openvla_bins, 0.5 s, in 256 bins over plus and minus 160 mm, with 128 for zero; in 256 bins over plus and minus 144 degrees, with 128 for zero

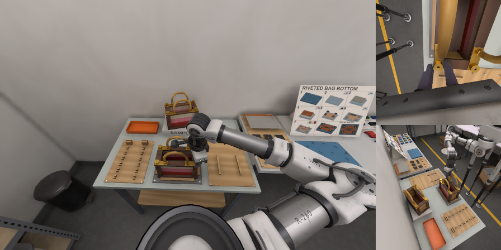R 35 162 577, 0 72 70, -27 -67 69, 25. Base. Camera 665, 0 -72 -70

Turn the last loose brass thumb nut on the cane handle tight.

128 128 128 128 90 91 57 128 128 128
